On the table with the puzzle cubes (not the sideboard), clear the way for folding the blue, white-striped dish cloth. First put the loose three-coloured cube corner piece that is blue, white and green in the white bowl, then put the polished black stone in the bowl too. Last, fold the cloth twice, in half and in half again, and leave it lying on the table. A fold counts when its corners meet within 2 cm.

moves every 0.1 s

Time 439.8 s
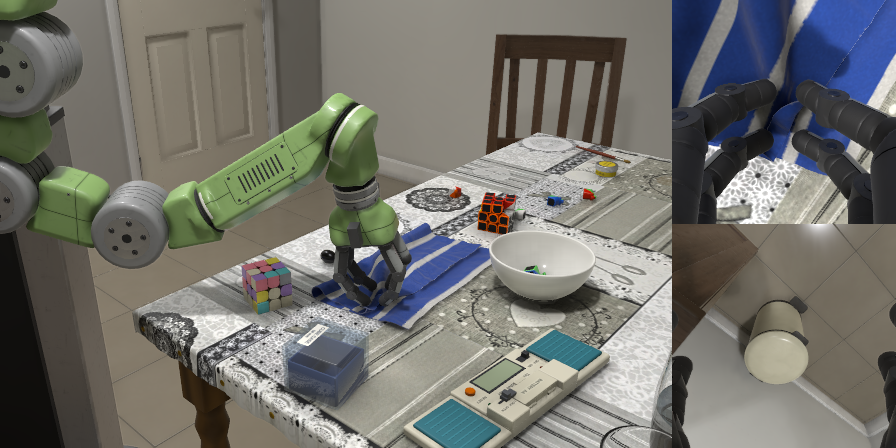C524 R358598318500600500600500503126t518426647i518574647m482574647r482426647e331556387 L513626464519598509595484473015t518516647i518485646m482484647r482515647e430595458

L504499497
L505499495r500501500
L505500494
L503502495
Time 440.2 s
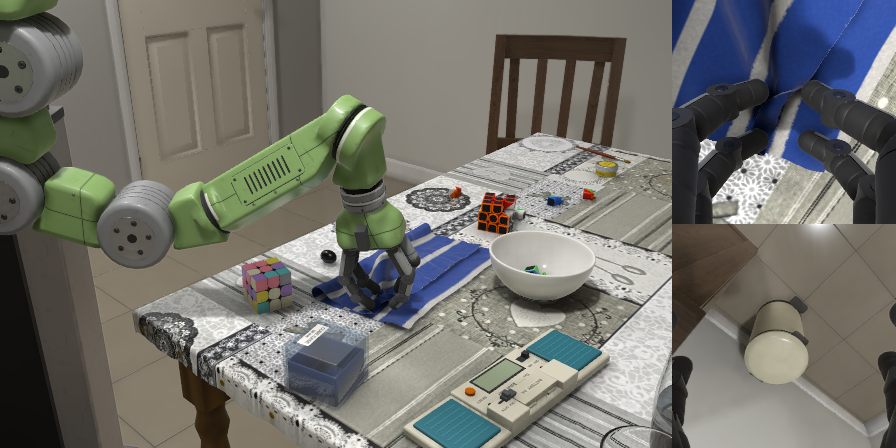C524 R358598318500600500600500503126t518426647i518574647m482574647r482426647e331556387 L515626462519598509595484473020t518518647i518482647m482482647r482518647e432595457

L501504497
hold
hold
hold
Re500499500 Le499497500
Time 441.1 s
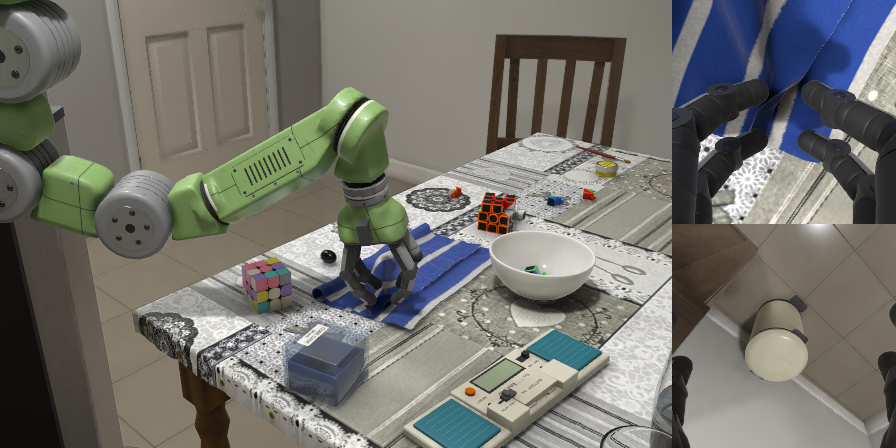C524 R358593318500600500600500503126t518426647i518574647m482574647r482426647e331551387 L515622461519598509595485473020t518518647i518482647m482481647r482518647e432590457

R499480502e500481500 L499479501m500501500e501480500
R499487501e500487500 L499486501e500486500
Re500494500
hold
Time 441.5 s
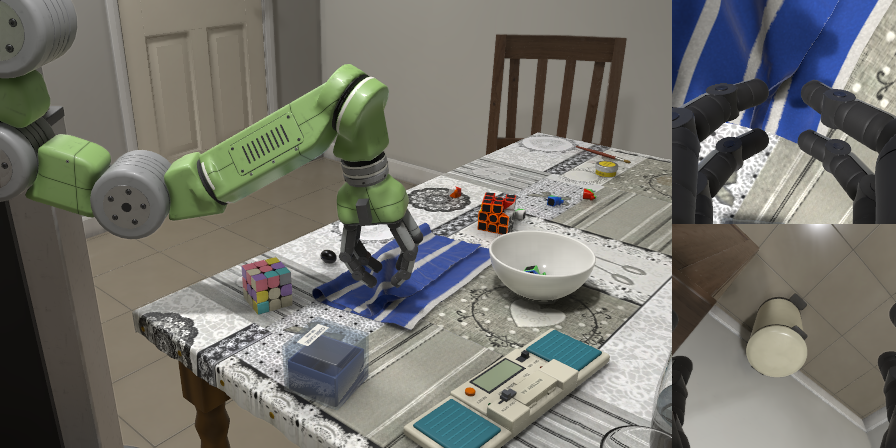C524 R358588318500600500600500503126t518426647i518574647m482574647r482426647e331545387 L515616461519598509595484473020t518518647i518482647m482482647r482518647e432584457

hold
hold
L499499501
L497499504500498501500t500505500i500495500m500495500r500505500
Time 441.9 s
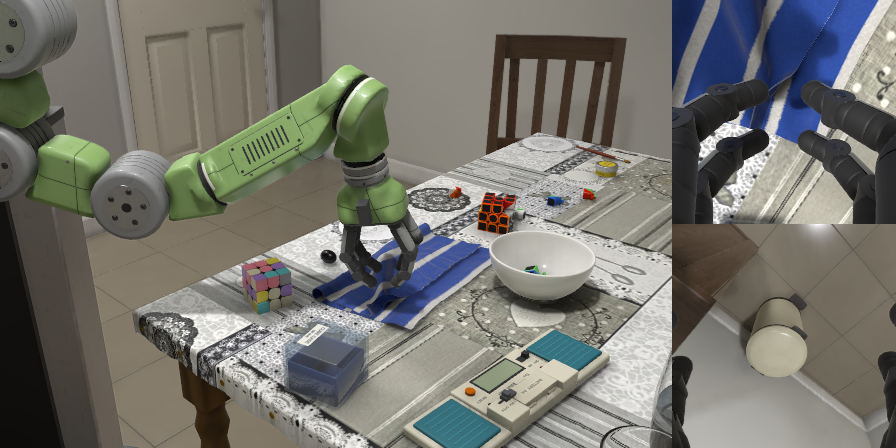C524 R358588318500600500600500503126t518426647i518574647m482574647r482426647e331545387 L515616461518598509595485473020t518518647i518482647m482482647r482518647e432584457

L494499510501493501500t500509500i500491500m500491500r500509500
L490499516501488502500
L487499520501485503500m500494500
L487499522502483503500
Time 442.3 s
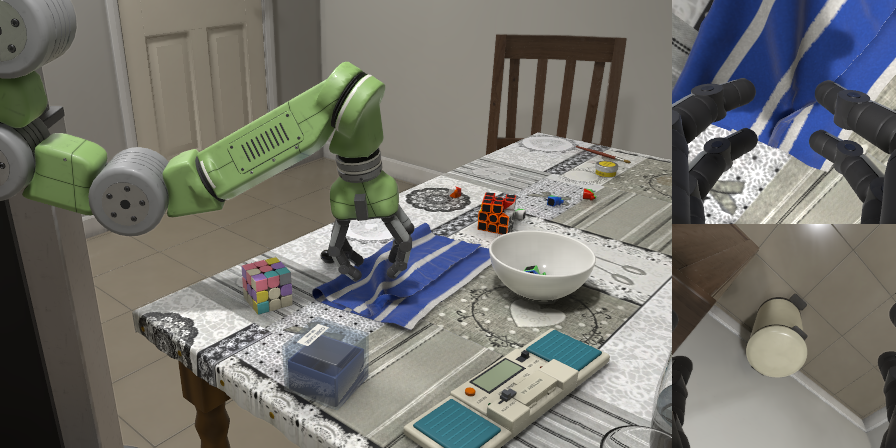C524 R358588318500600500600500503126t518426647i518574647m482574647r482426647e331545387 L512616467514598513598488488036t518526647i518474647m482474647r482526647e431583458

L487499522502483503500
L487499522502484503500
L487499522502484503500
L487498522502483504500
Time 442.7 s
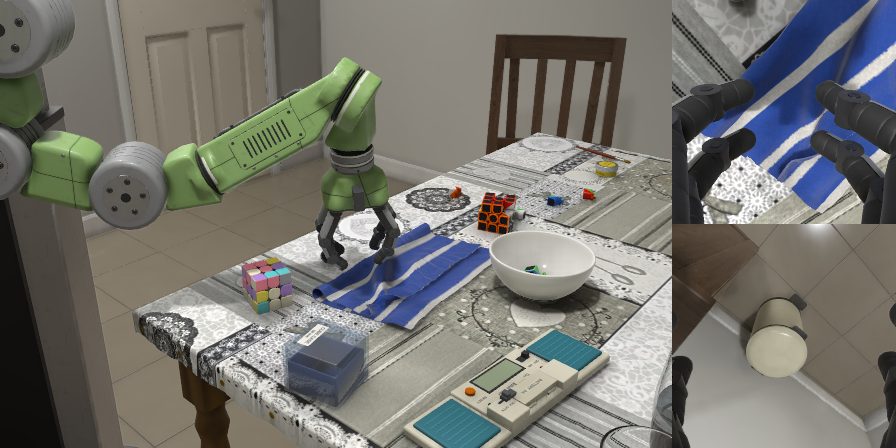C524 R358588318500600500600500503126t518426647i518574647m482574647r482426647e331545387 L506616477506598518599492512037t518527647i518473647m482473647r482527647e430582460

L486499522502483504500
L487499522502484503500
L487499522502484503500
L487499522501484503500
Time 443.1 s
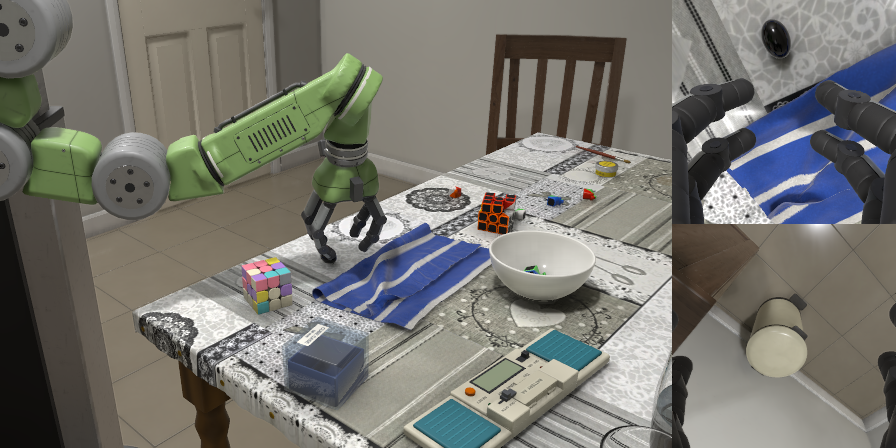C524 R358588318500600500600500503126t518426647i518574647m482574647r482426647e331545387 L500616487495598521592496539038t518527647i518473647m482473647r482527647e430579462

L487499522501483503500
L487499522502483503500
L487499522502484503500
L488498521502485503500
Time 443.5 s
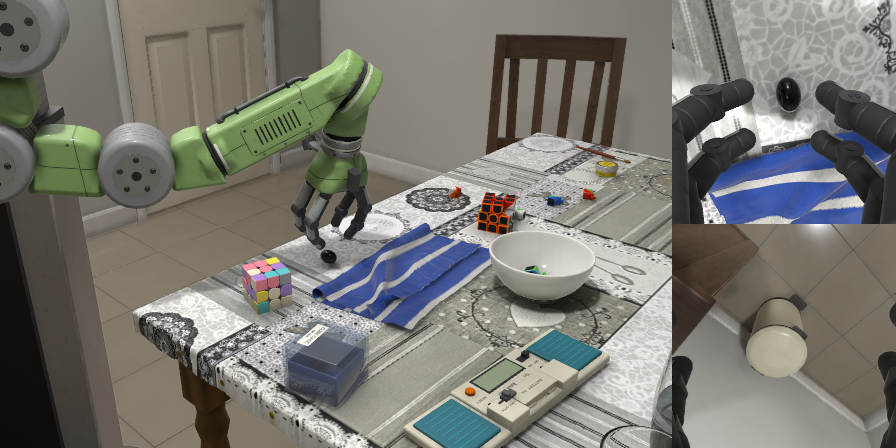C524 R358588318500600500600500503126t518426647i518574647m482574647r482426647e331545387 L494616497486597520580499561038t518527647i518473647m482473647r482527647e431577465

L489499519502487503500
L492499513501491502500
L496500506
hold
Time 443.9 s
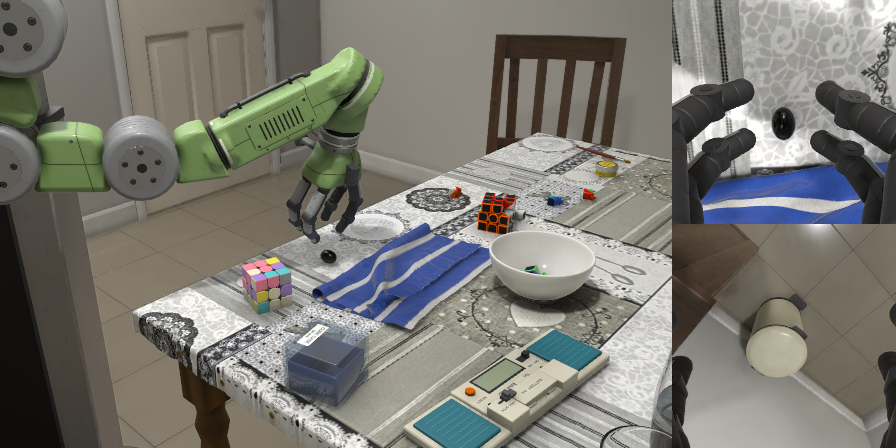C524 R358588318500600500600500503126t518426647i518574647m482574647r482426647e331545387 L491616501481596520572500569038t518527647i518473647m482473647r482527647e432575467

L499499501500500500500
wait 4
L500500501
hold
hold
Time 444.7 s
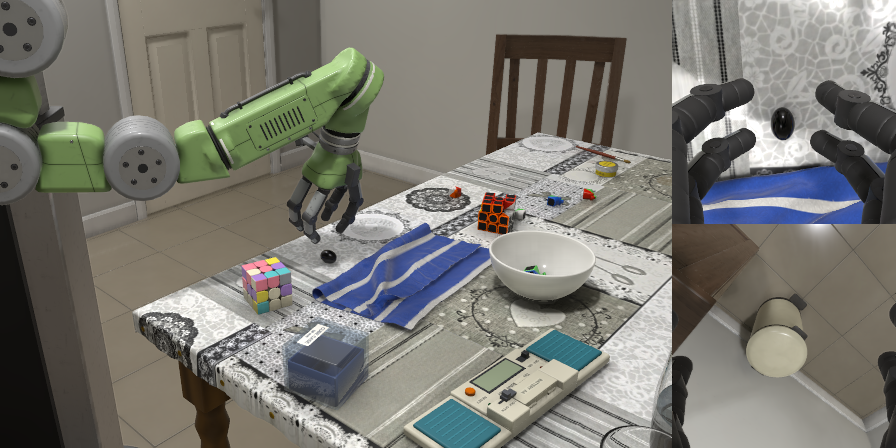C524 R358588318500600500600500503126t518426647i518574647m482574647r482426647e331545387 L492616501481596520572500569038t518527647i518473647m482473647r482527647e432575467

L499506500500497500500
L499514500500494500500
L499517500500495500500e501509500
L499517500500497500500e498506499
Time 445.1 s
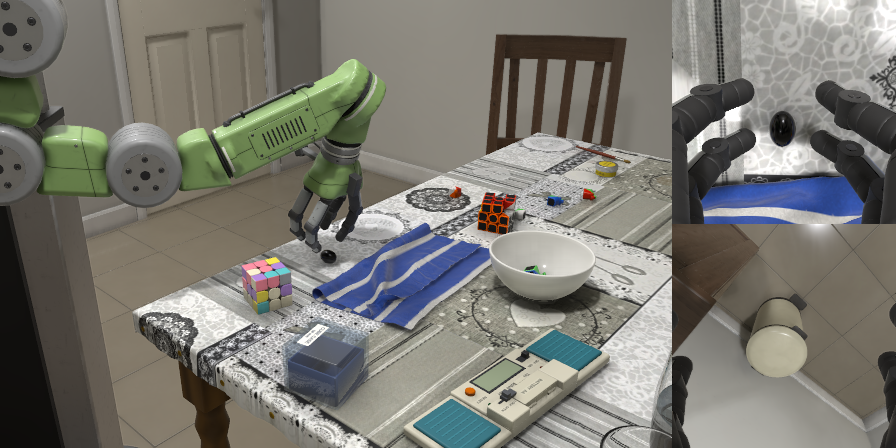C524 R358588318500600500600500503126t518426647i518574647m482574647r482426647e331545387 L491620501480596519569500573038t518527647i518473647m482473647r482527647e433578467

L499515500
L499512500
L499507501
hold
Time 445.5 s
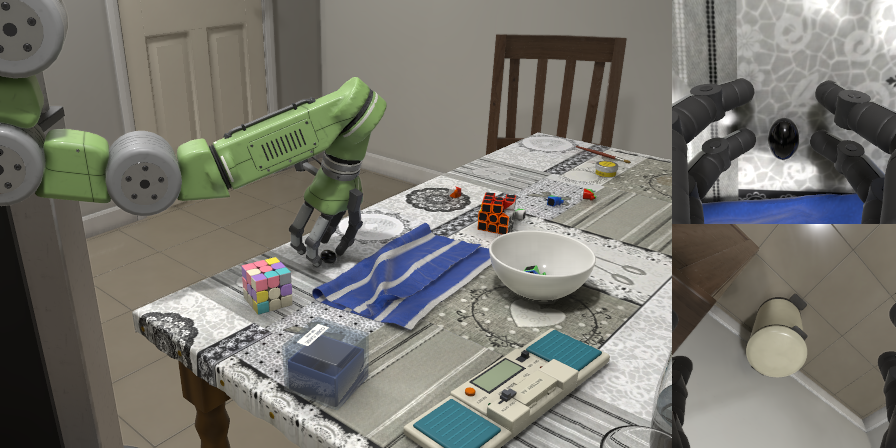C524 R358588318500600500600500503126t518426647i518574647m482574647r482426647e331545387 L491626500479596518567501574038t518527647i518473647m482473647r482527647e432580467

hold
Lt500497500i500503500m500503500r500497500
Lt500495500i500505500m500506500r500495500
Lt500495500i500505500
Lt500495500i500505500m500506500r500495500
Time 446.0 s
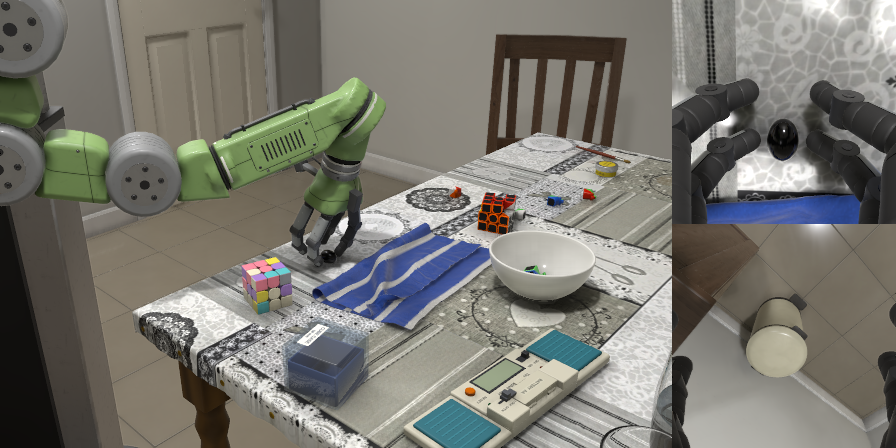C524 R358588318500600500600500503126t518426647i518574647m482574647r482426647e331545387 L491626501479596518567500574031t518523647i518476647m482476647r482524647e432581467

Lt500495500i500505500m500506500r500495500
Lt500495500i500505500m500506500r500495500
Lt500495500i500505500m500506500r500495500
Lt500495500i500505500m500503500r500498500
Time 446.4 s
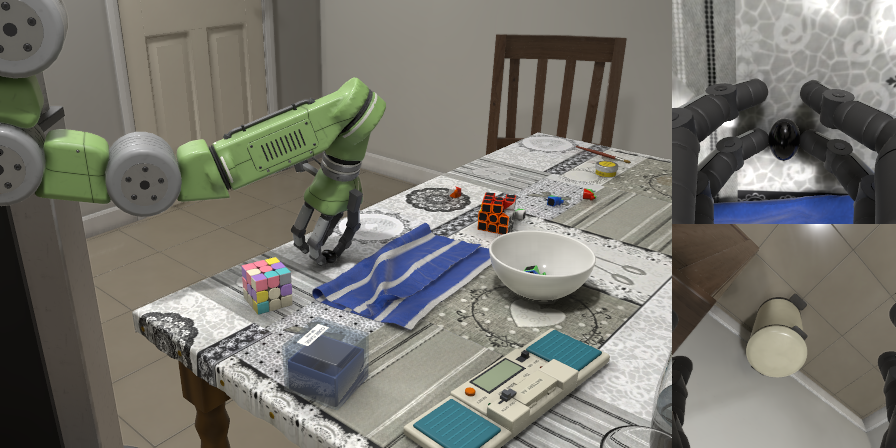C524 R358588318500600500600500503126t518426647i518574647m482574647r482426647e331545387 L491626501479596518567500574018t518517647i518483647m482483647r482519647e432581467

Lt500495500i500505500m500501499r500500499
Lt500495500i500505500
Lt500495500i500505500
Lt500495500i500505500
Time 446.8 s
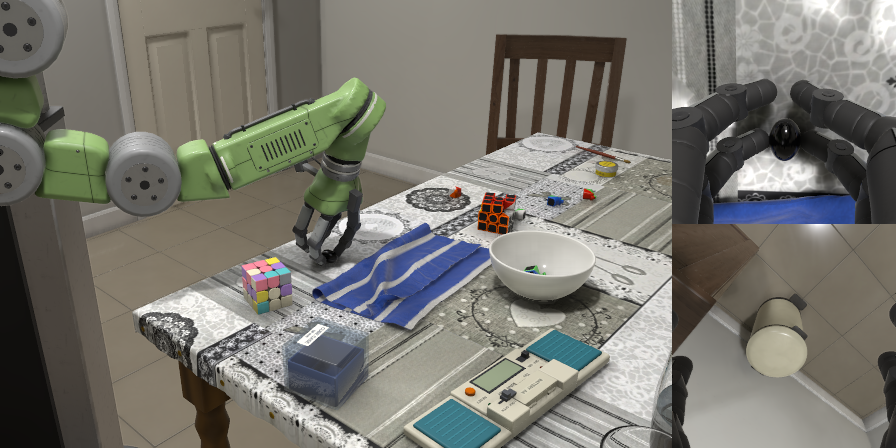C524 R358588318500600500600500503126t518426647i518574647m482574647r482426647e331545387 L491626501479596518567500574006t518510647i518488647m482483647r482520646e432581467

Lt500495500i500505500r500501500
Lt500495500i500506500
Lt500499500i500502499m500502500r500498500
Lt500496497i500508496m500509497r500491498
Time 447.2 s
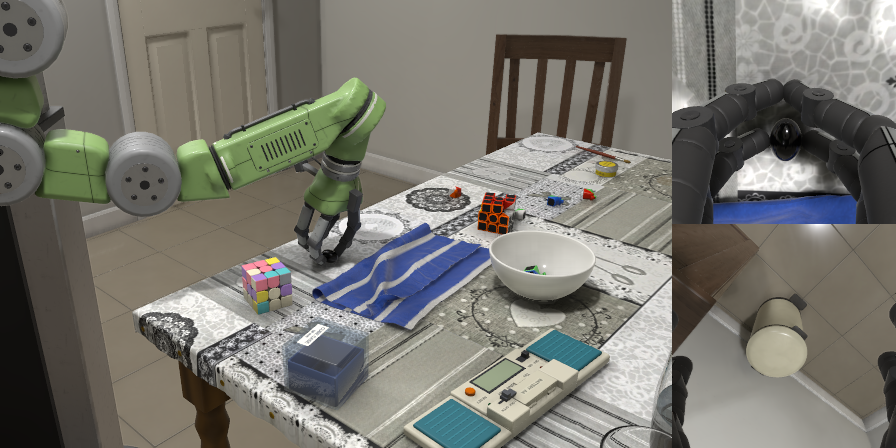C524 R358588318500600500600500503126t518426647i518574647m482574647r482426647e331545387 L491626501479596518567500574000t518506647i518492647m482483647r482521646e432581467

Lt500496497
Lt500497498i500505497m500506498r500494498
Lt500499500i500503499m500504499r500496499
hold
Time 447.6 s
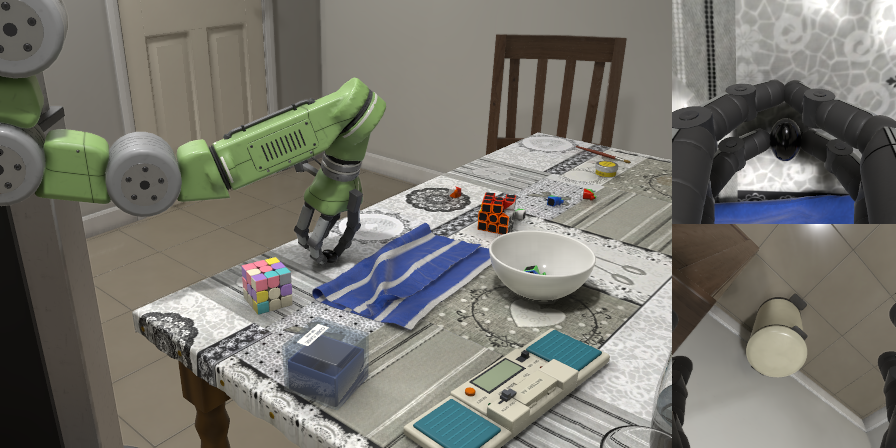C524 R358588318500600500600500503126t518426647i518574647m482574647r482426647e331545387 L491626501479596518567500574000t518506646i518493646m482484646r482519646e432581467

hold
Lt500498499
Li500503498
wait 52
L501488500
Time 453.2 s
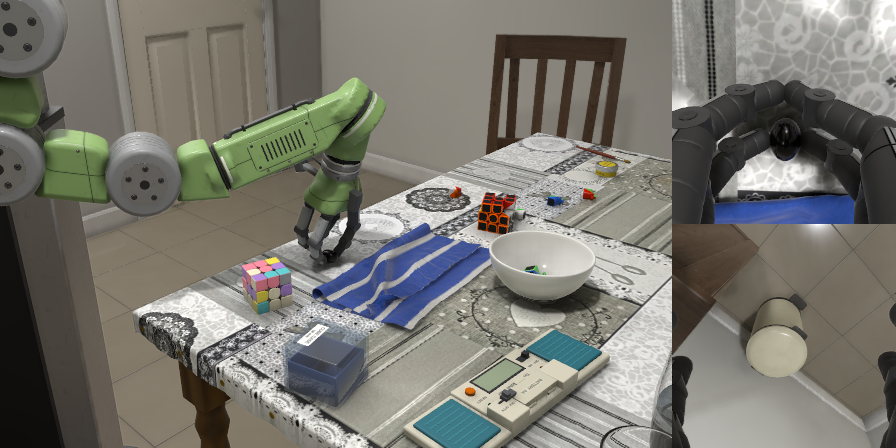C524 R358588318500600500600500503126t518426647i518574647m482574647r482426647e331545387 L491626500479596518567501574000t518506646i518493646m482484647r482519646e432581467

L504476499500500499500
L518470495498501496500
L532471489497503493500
L540472486496504492500e525484502
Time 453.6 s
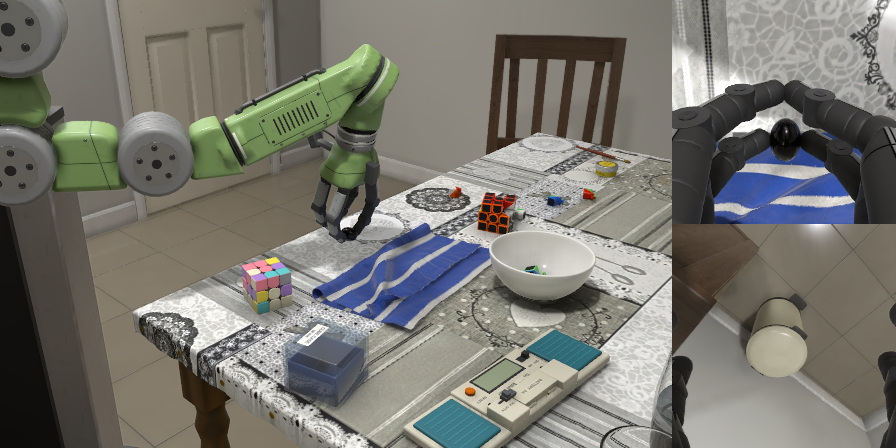C524 R358588318500600500600500503126t518426647i518574647m482574647r482426647e331545387 L502614497486598516569498572000t518506646i518493646m482484647r482519646e437574467

L543474485496504491500
L546477485496504490500
L547482484496504490500
L548488484496504491500
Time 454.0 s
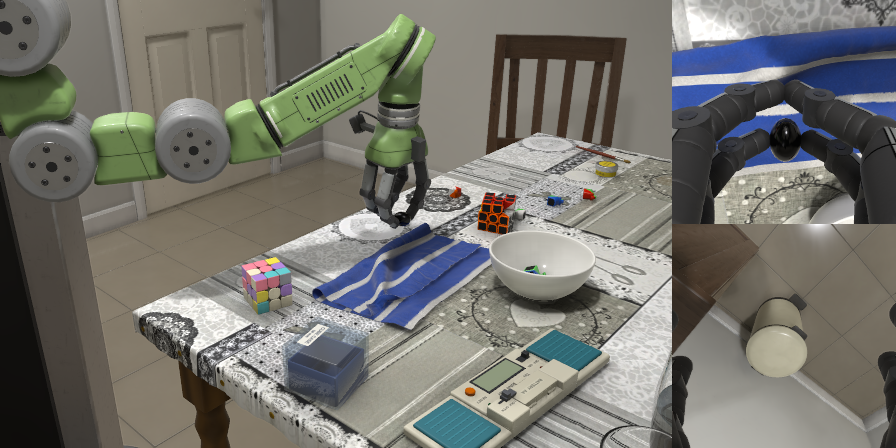C524 R358588318500600500600500503126t518426647i518574647m482574647r482426647e331545387 L522605490499599511573493568000t518506646i518493646m482484647r482519646e450569468

L549493483496504491500
L550496483496504490500
L550498482496504490500
L550499482496504490500
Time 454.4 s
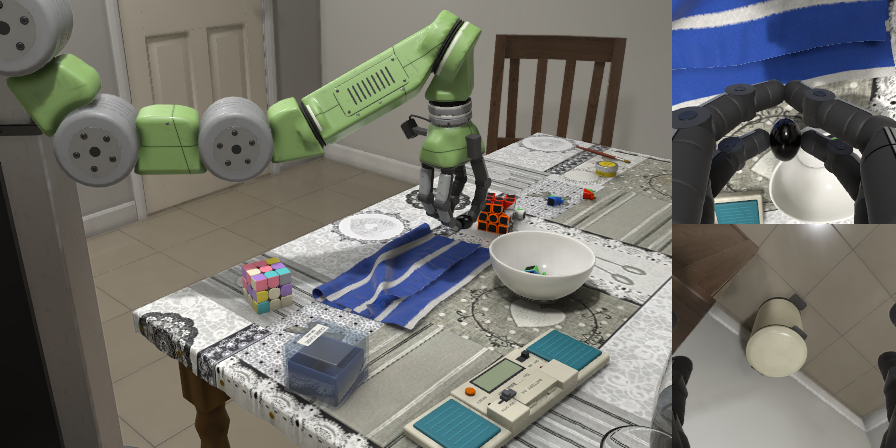C524 R359588318500600500600500503126t518426647i518574647m482574647r482426647e331545387 L542604483510599506575489565000t518506646i518493646m482484647r482519646e464569468

L550499483495504490500
L550498483495504490500
L549501483496503490500
L542513486497503491500
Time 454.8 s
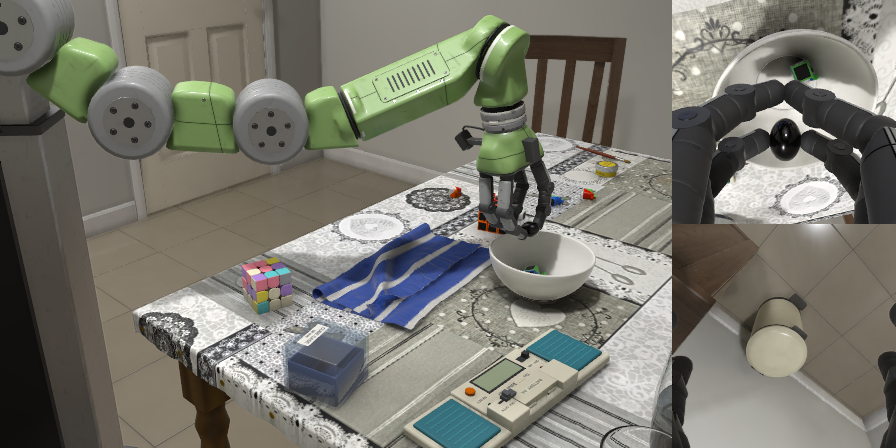C524 R358588318500600500600500503126t518426647i518574647m482574647r482426647e331545387 L567605474523597498578483561000t518506646i518493646m482484647r482519646e476563467

L534526489497502492500
L521535494
L509536498
L502529501500500498500
